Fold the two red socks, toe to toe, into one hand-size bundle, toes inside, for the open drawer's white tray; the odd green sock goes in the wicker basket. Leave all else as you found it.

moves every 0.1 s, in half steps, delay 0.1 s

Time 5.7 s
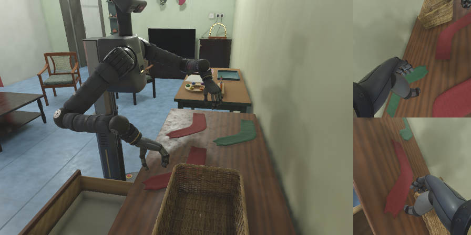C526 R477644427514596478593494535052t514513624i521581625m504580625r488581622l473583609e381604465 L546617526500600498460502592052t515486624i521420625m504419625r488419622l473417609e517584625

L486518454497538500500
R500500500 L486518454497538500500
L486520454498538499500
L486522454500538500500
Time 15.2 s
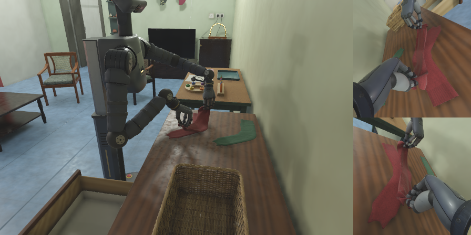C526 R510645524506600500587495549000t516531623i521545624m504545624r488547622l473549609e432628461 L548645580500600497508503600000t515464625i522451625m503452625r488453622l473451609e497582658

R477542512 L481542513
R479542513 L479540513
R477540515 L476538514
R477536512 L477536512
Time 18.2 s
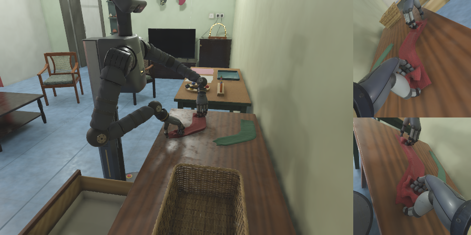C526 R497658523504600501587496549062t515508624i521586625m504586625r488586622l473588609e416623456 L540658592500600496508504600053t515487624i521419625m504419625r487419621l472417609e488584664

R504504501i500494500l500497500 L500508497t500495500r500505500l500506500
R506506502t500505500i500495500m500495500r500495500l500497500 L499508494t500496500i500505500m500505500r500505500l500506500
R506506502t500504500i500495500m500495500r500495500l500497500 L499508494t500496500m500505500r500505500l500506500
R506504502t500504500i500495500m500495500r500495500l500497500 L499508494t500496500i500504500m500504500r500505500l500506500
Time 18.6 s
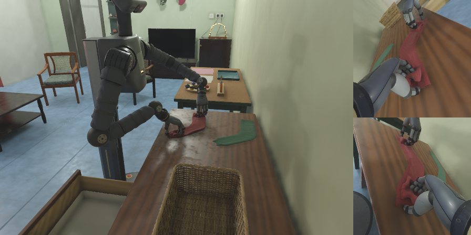C526 R498658524504600502587496549053t515513624i521581625m504581625r488580622l473584610e417623457 L540658591500600496507504600044t515483624i521424625m504424625r487425621l472425609e489584664

R506506502t500504500i500495500m500495500r500495500l500497500 L499508494t500496500i500504500m500504500r500505500l500505500
R506506502t500504500i500495500m500495500r500495500l500497500 L499508494t500495500i500504501m500504501r500505500l500505500
R504506501t500504500i500495500m500496500r500494500l500497500 L499508494t500495500i500504501m500504501r500505500l500505500
R504506501500500503500t500504500i500495500m500496500r500494500l500497500 L499508494t500495500i500504500m500504500r500505500l500505500
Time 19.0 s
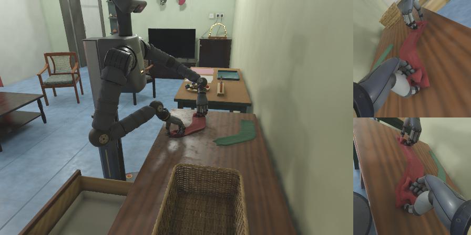C526 R499658524504600502587496549042t515518624i521575625m504575625r488573622l473579610e418624458 L540658589500600496508504600034t515478625i521429625m504429625r487432621l472433609e489585663

R506506502t500504500i500495500m500496500r500494500l500497500 L499510494t500495500i500506500m500505500r500505500l500505500
R506506502t500504500i500495500m500496500r500494500l500497500 L499510494t500495500i500506500m500505500r500505500l500505500
R503506503t500504500i500495500m500496501r500494500l500497500 L499508494t500495500r500505500l500505500
R503506503t500504500i500495500m500496501r500494500l500497500 L501510496t500495500i500506500m500504501r500505500l500505500
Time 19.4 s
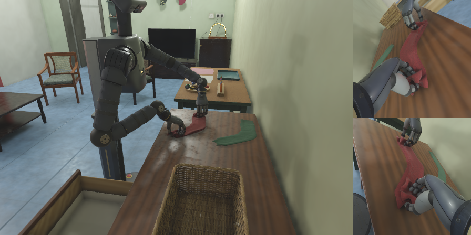C526 R500658525504600502587496549033t515523624i521570625m504571625r488565622l473576610e419625458 L540658588500600496507504600022t515473625i521435626m504435625r487438621l472439609e490585663

R506506502t500504500i500495500m500496500r500494500l500497500 L501510496t500495500i500506500m500504501r500505500l500505500
R506506502t500504500i500495500m500495500r500494500l500497500 L500510497t500494500i500505500m500504501r500505500l501505500
R505506504t500504500i500494500m500495500r500494500l500496500 L500510497t500494500i500506500m500505500r500505500l501505500
R505506504t500505500i500494500m500496500r500494500l500496500 L500510497t500494500i500506500m500505500r500505500l500505500
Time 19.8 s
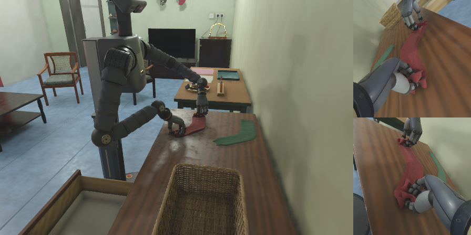C526 R501658525504600502587496549024t515527624i521565626m504566625r488558622l473572610e421626459 L540658586500600496508504600011t515467625i521441626m504441625r487444622l472445609e490585662

R505506504t500505500i500494500m500495500r500494499l500495500 L500510497t500493499i500506499m500505500r500505500l500505500
R503506503t500505500i500494500m500496500r500494499l500495500 L500510497t500491499i500505499m500505500r500505500
R503508503t500505500i500493500m500496501r500494500l500494500 L500512497t500496499i500501499m500505500r500505500
R505508504t499505500i500493499m500495500l500494500 L498510496m500505500
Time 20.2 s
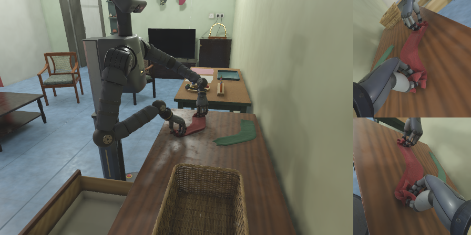C526 R502658526504600502587496549014t516532625i521560626m504561625r488551621l472566610e422626460 L540658586500600496507504600006t515466626i521445626m504445626r487450622l472450609e490586662

R505508504t499505500i500492499m500495500l500494500 L499512494t500490497i499504499m500501499r500501500l500499500
R504508501t499506500i500492499m500495500l500494500 L498512493t501483495i499506498m500502498
R504508501t500507499m500495500l500494499 L498510493t501478493i499509497m500502498
R504508501t500508499i500493498m500495500l500494499
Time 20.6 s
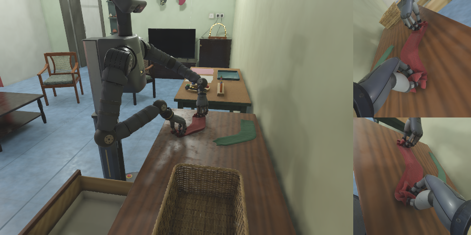C526 R503658527504600502587496549005t515535625i521554626m504556625r488547622l472559610e423627461 L540658585501600496507504600005t515466626i521446625m504447625r487452622l472450609e491586661

R503508503t500504499m500494500l500494500
R505508504i499497499m500494500l500495500
R506504502t500510497i499497499m500499499l501496500
R509486505t500517495i499494498m501499498
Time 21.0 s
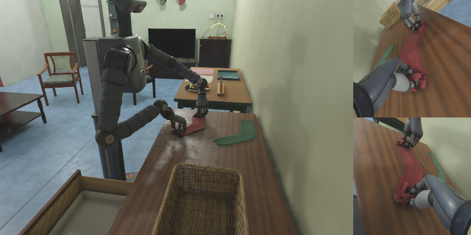C526 R504658527503600502587496549002t515533626i521550626m504550626r488547622l472551609e424627462 L540658584500600496507503600004t515465625i521446625m504446625r487452622l472450609e491586661

R515464507497500503500t501522494i499491497m501498498
R523448514498498506500t502522493i499489496m500496498
R530444517496496507500
R542448525494486508500
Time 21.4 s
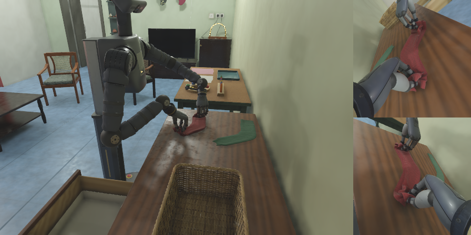C526 R507650529500600500587500550001t515536626i522552626m504553626r488547622l473549609e434630467 L540658584500600496507503600004t515465625i521446625m504446625r487452622l472450609e491586661

R553454533491474511500m501495498
R562462541491466514500e634492533
R564472545491466514500e639474517
R557490544491470511500e627462501
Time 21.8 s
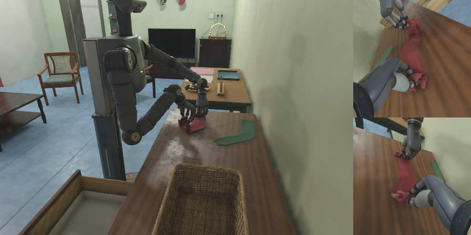C526 R518641537493600494575509565001t516536626i522551626m504552626r488547622l473549609e461628473 L540658584500600496507503600004t515465625i521446625m504446625r487452622l472450609e491586661

R549506544491476508500e605460496
R542524543494482508500e578466503
R538536542495484506500e552478519
R534544544493486505500
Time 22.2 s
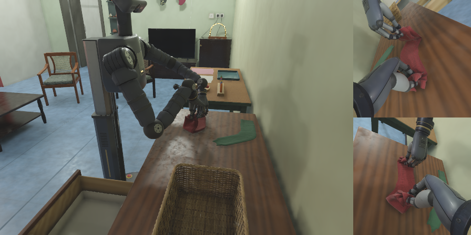C526 R528643545488598485562519576001t516536626i522551626m504552626r488547622l473549609e479621474 L540658584500600496507503600004t515465625i521446625m504446625r487452622l472450609e491586661

R532546542493486505500
R532544540493486505500
R527538536495488503500
R516524521499492502500m500495498
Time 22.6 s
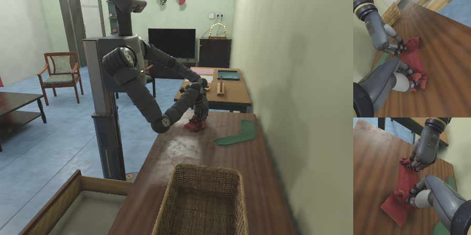C526 R534651553486597479554525580001t516536626i522551626m504552626r488547622l473549609e484620481 L540658584500600496507504600004t515465625i521446625m504446625r487452622l472450609e491586661

hold
hold
R501500498
hold
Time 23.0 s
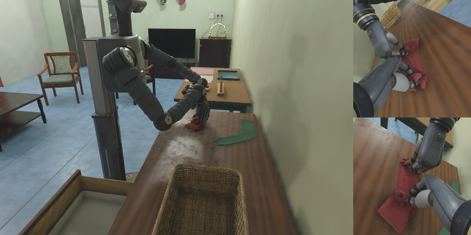C526 R536654556486597478551526582001t516536626i522551626m504552626r488547622l473549609e486619484 L540658584500600496507503600004t515465625i521446625m504446625r487452622l472450609e491586661

hold
hold
R502502501
hold
hold
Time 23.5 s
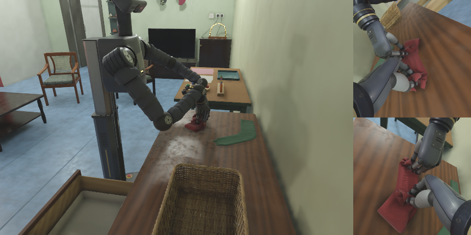C526 R536654556486597478551526582001t516536626i522551626m504552626r488547622l473549609e486619484 L540658584500600496507504600004t515465625i521446625m504446625r487452622l472450609e491586661

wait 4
R501498498t500518494i498492497m500498498r499502500l499502501
R501496498t499505497i499503500m500507500r499507500l497509501
R503496500t499491498i499516500m500518500r499524502l498520501
R503496500t499485499i500520501m500515500r500524500l500521500
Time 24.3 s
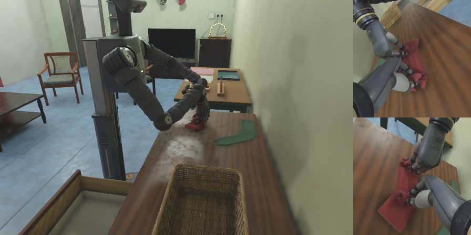C526 R536653556487597478551526582006t515536624i521555627m504559626r487556623l470559610e486619484 L540658584500600496507504600004t515465625i521446625m504446625r487452622l472450609e491586661

R502492501t500483500i500518499m500514500l502514499
R500482500t500491500i500510499m500507500l501507499 L500506497
R501460498l501504499 L498488490507500501500
R504442493500502500500i500501499m500501500 L497466482516500500500e524474496
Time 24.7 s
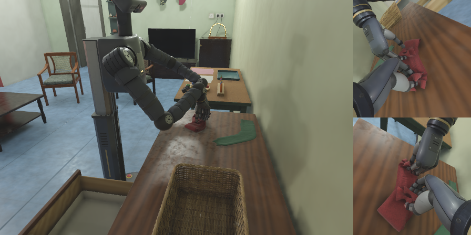C526 R536651556486597478551526582037t515521624i521572626m504572625r487573622l472573610e486618484 L540658584500600497507503600004t515465625i521446626m504446625r487452622l472450609e491586661

R506440471498510499500e524478471 L499448473520502498500
R509454445500520497500e523472438 L499444470520502498500
R514476418502528494500e500484422 L495454465523508498500
R516492402502534494500 L495462459524516496500
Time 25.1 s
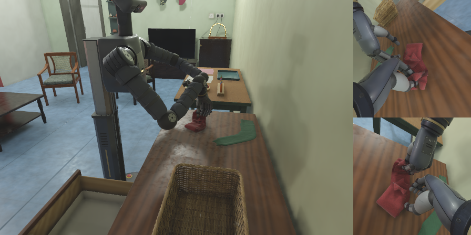C526 R538639546487597480562524575037t515521624i521573625m504573626r487573622l472575609e490614474 L539647578502599513510487599003t515464625i521445626m504445625r487452622l472450609e499579658

R517500395502536494500 L494468454525520495500
R520500394501536493500 L495470449526520493500
R519500396501536493500 L494472448528522495500
R519500393501538493500 L495472449528522495500
